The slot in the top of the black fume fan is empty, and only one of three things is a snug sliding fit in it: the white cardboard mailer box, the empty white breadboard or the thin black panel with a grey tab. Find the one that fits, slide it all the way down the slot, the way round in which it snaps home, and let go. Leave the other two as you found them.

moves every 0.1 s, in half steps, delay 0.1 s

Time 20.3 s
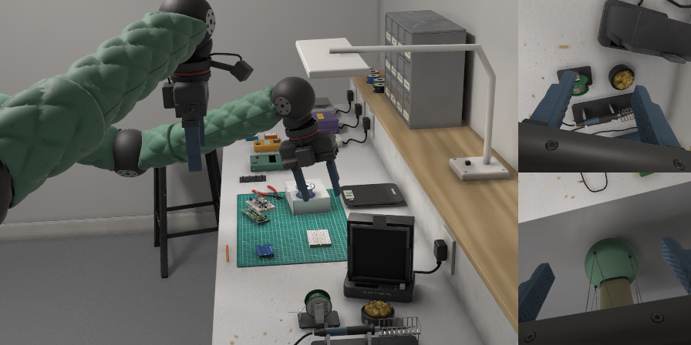C521 R466595519500600500504500400110e415558404 L521645587524597497594476475057e407636651

hold
R496496501 L498496501
hold
hold
hold
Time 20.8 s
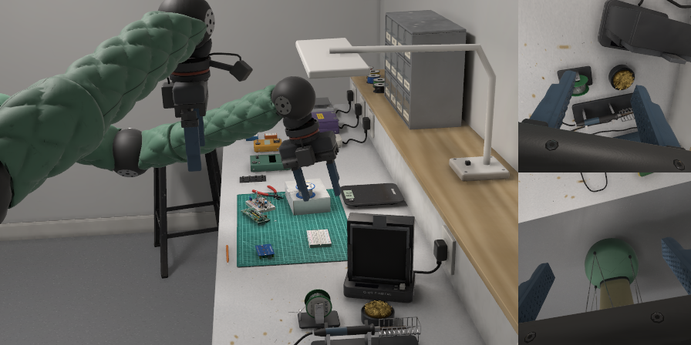C521 R466595519500600500503500400110e414558404 L521645587524597497594476475057e407636651

hold
hold
hold
hold
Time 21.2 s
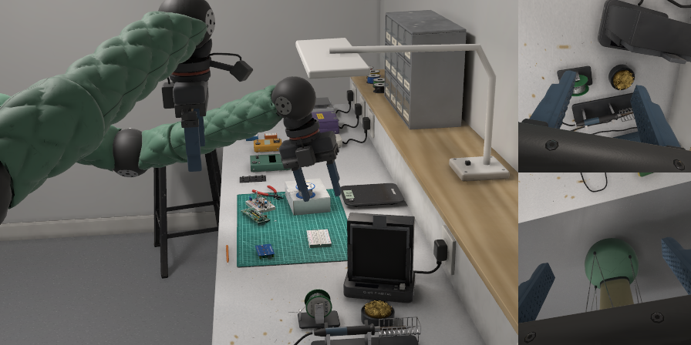C521 R466595518500600500503500400110e414558404 L521645587524597497594476475057e407636651

hold
hold
hold
hold
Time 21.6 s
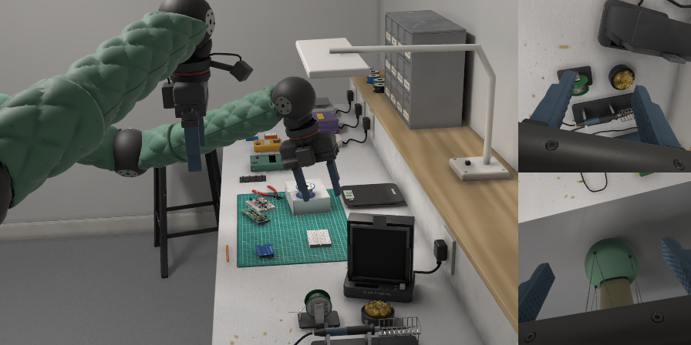C521 R466595518500600500503500400110e414558404 L521645587524597497594476475057e407636651

done
